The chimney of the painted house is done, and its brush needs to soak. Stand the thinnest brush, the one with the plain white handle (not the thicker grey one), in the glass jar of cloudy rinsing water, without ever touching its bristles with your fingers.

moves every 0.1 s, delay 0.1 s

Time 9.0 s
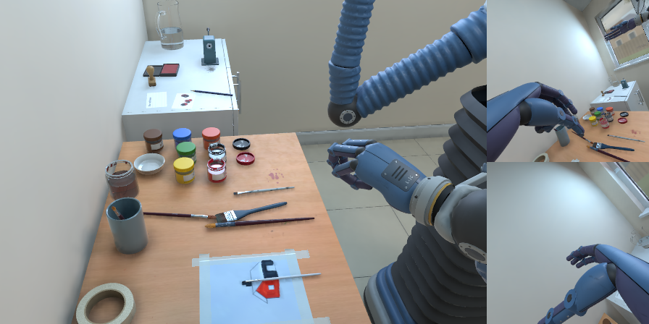C536 R529521519421496439439489579116t515473639i523611642m506611642r489611637e586650527 L545598374477567570568563463023t515478645i523440642m506440642r491468571e655666321

L496521510485509505500
L496521510484509505500
L496520510484509505500
L497520510485509505500
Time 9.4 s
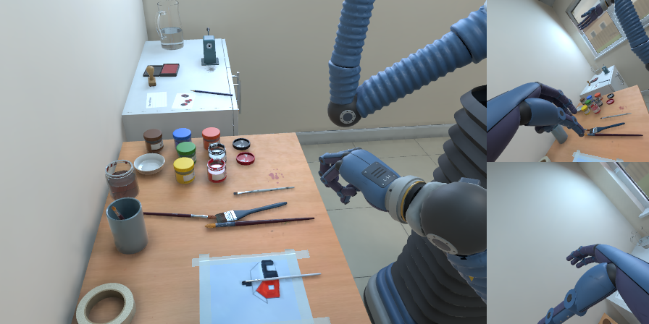C536 R529521519421496439439489579116t515473639i523611642m506611642r489611637e586649527 L542610378479582554555555438024t515478645i523439642m506439642r491468571e653662318

L498520510485509505500
L497519510484509506500
L497519510484509506500
L498519510485508505500
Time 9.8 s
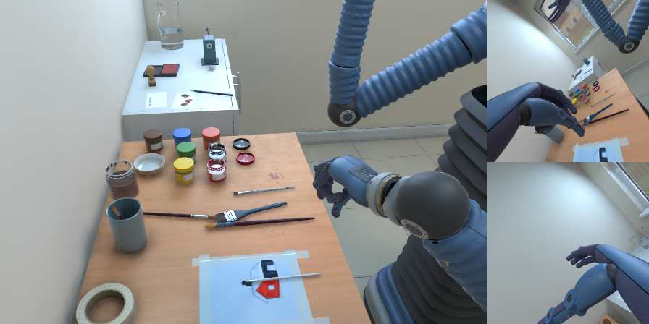C536 R529521519421496439439489579116t515473639i523611642m506611642r489611637e586649527 L541619380479589539543545422024t515478645i523439642m506439642r491468571e650659316

L498518509485508505500
L498518509484509505500e491494500
L498518510484509505500
L498517510485509505500
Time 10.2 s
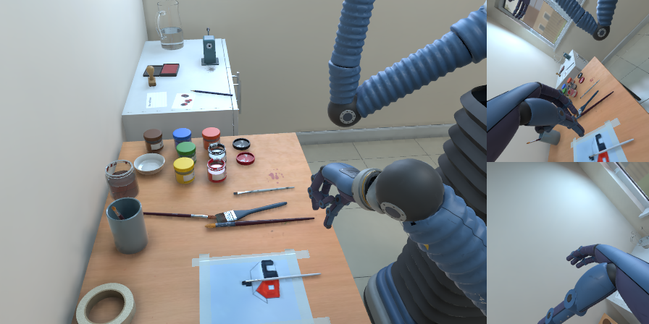C536 R529521519421496439439489579116t515473639i523611642m506611642r489611637e586649527 L539630383474595519527525407024t515478645i523439642m506439642r491468571e648655314

L499517509485509505500
L499517509485509505500
L499513507488507504500
L499508505491505503500
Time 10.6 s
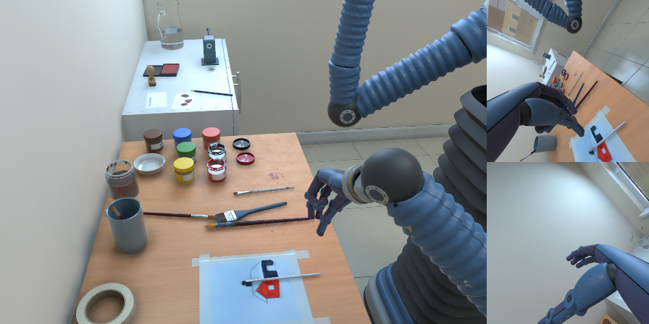C536 R529521519421496439439489579116t515473639i523611642m506611642r489611637e586649527 L538638386468595501513506401024t515478645i523439642m506439642r491468571e645653313

L500503503
hold
L501498501500500500500
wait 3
L502497502
hold
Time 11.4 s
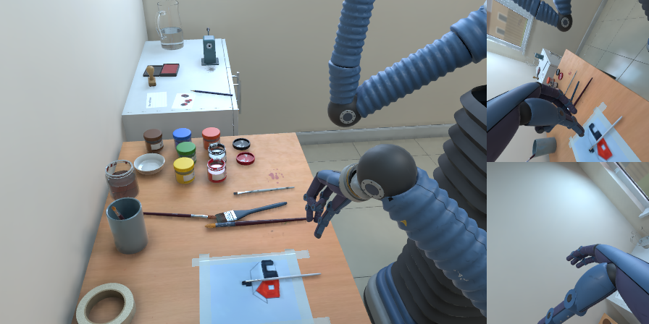C536 R529521519421496439439489579116t515473639i523611642m506611642r489611637e586649527 L537640387466594497510500400024t515478645i523439642m506439642r491468571e644652313

hold
L501497501
hold
hold
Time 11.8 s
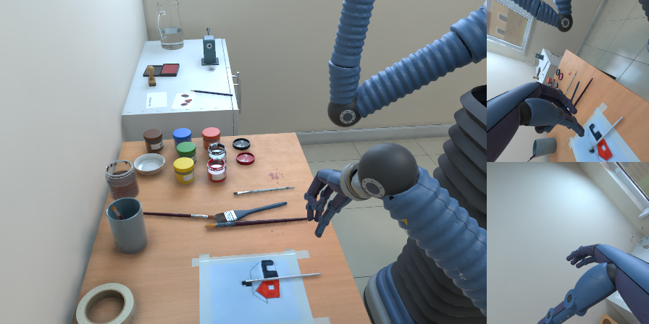C536 R529521519421496439439489579116t515473639i523611642m506611642r489611637e586649527 L538639387466594497510500400024t515478645i523439642m506439642r491468571e644652313

L495511498500500494500
L489525495500499487500
L486532493500499483500
L486531492500499483500
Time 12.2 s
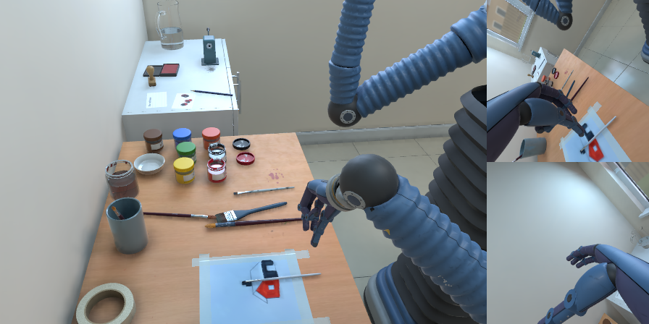C536 R529521519421496439439489579116t515473639i523611642m506611642r489611637e586649527 L535647385478598497511499401024t515478645i523439642m506439642r491468571e641651314

L488528494500499485500
L491522495500500488500
L496512497499500493500
L499503500
